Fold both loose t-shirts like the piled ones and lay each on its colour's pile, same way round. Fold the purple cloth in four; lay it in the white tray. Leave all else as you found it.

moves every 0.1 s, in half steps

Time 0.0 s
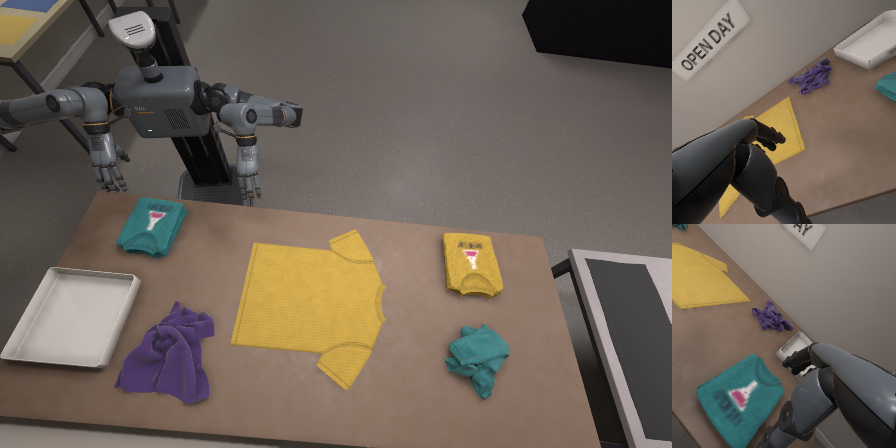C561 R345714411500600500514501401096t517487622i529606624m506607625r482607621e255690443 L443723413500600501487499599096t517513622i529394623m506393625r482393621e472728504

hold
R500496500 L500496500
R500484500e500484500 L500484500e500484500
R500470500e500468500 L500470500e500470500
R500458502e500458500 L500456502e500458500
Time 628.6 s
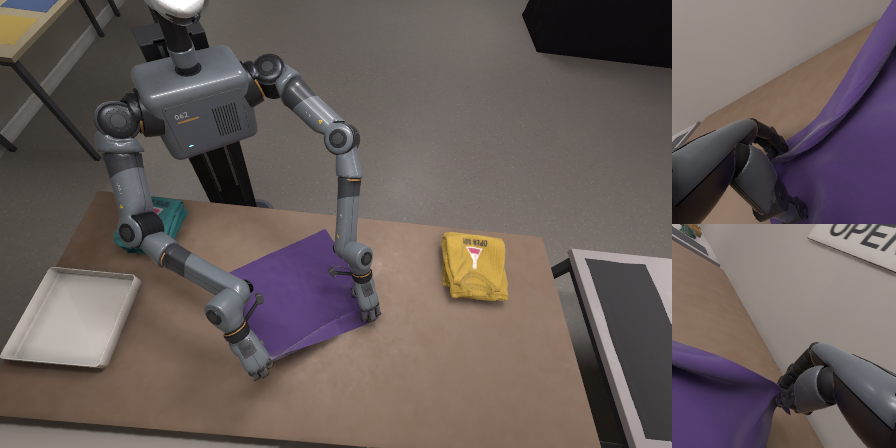C561 R468743273513597481555478420000t516543624i524553626m506550626r487548621e378705356 L544766319502600498458503591072t518499623i527412625m506408624r484411621e518671418

L499504506t500508499i501495500m500493500r500495500
L497504506498500500500t499506500i500496500r500496500
Lt499503500i500495500m500494500r500495500
L500502504t499499501i500496500m500495500
L499504506t500500501i500496500r500496500
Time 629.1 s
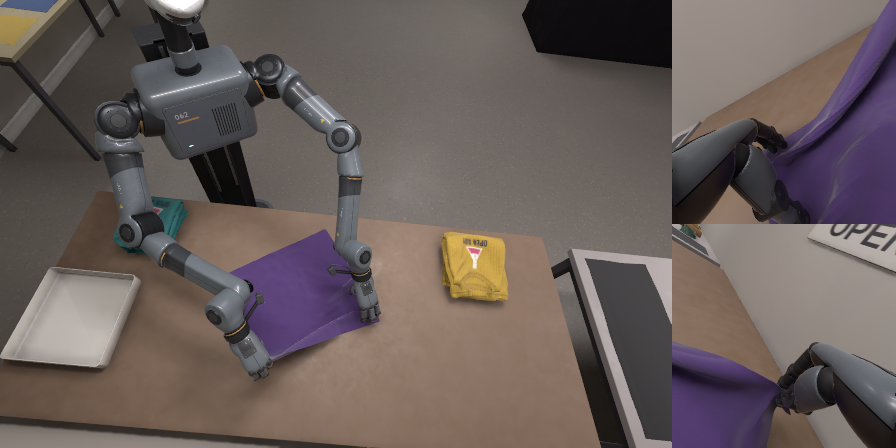C561 R468743273512597481555478420000t516543624i524553626m506550626r487548621e378705356 L543766320502600497458503591085t517505623i528405625m506400624r483405621e519672419

Lt500501501i500496500m500500501r500496500
L498504504t500503500i500496500m500501500r500496500
L497504506t500505499i500496500m500499500r500496500
Lt500505499i500497500m500498500r500496500
L500504504t500505498i500498500
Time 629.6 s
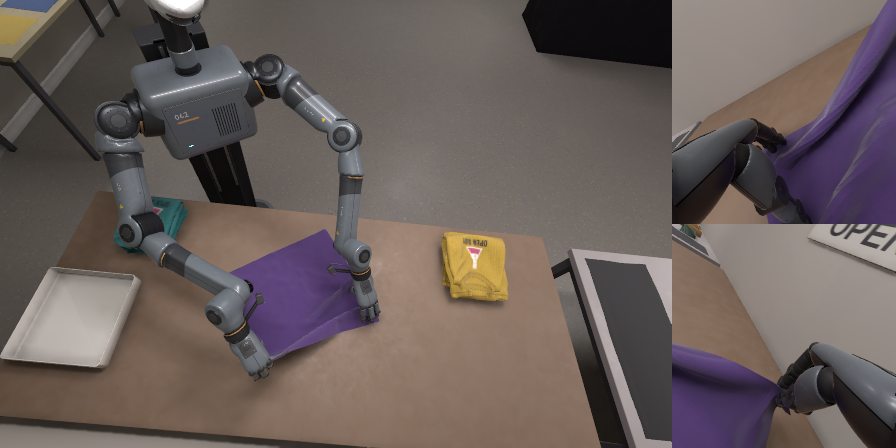C561 R468743273512597481555478420000t516543624i524553626m506550626r487548621e378705356 L543766321502600497458503591095t517510623i529398625m506398625r482398622e520672420

L500504504t500505498i500498499m500496500r500496499
L500504504498500500500t500503499i500499500m500497500r500499499
L500504504t500505498i500496499m500494500r500496500
L500502504m500495500
Lm500496500
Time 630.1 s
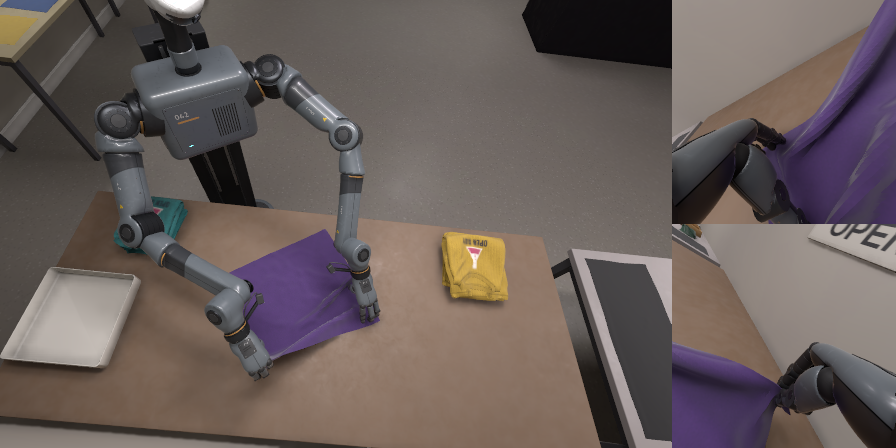C561 R469743273512597481555478420000t516543624i524553626m506550626r487548621e378705356 L543766322502600496458504591096t517515621i529396624m506392625r482393621e521672422

Lt500501499
Lt500498501
hold
Lt500497502m500501500
hold
Lt500497501m500502500
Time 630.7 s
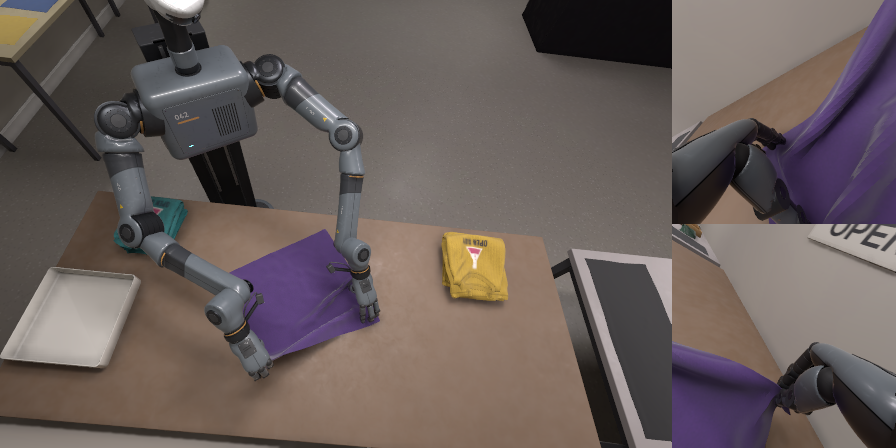C561 R468743273512597481555478420000t516543624i524553626m506550626r487548621e378705356 L542766322502600496458504591096t517514621i529396624m506391624r482393621e521672422

hold
Lt500497501i500499500m500503500r500501500
L500498500t500497501
L502494498t500494502i500502501m500505500r500504500
L507486495t500494502
L507482493t500495501i500504501m500502500r500501500
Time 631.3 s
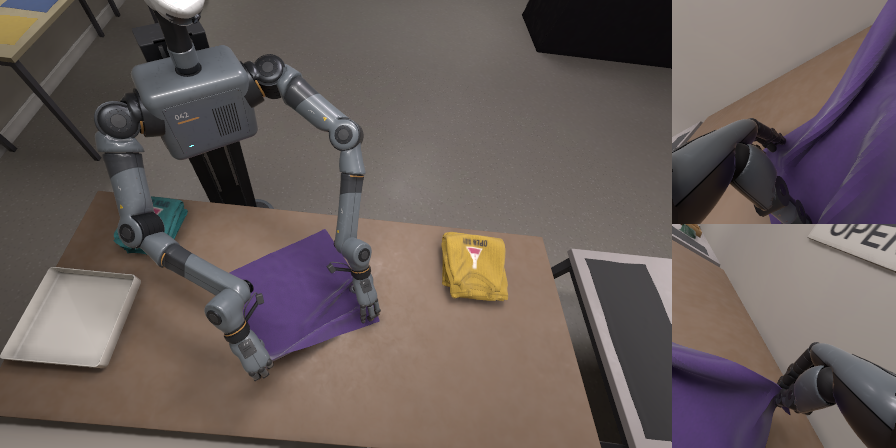C561 R469743272512597481555478420000t516543624i524553626m506550626r487548621e378705356 L543765322502600497458504591095t517508623i529397625m506397624r482397621e521671422

L507484493502500500500t500497501i500501500r500504500
L507490495t500492501i500501500m500503500r501506500
L507496493t500497500i500500499m500505500r500503500
L507498493t500498499i500499498m500505500r500504500
L507498493t500499499i500498498m500506500r500504500
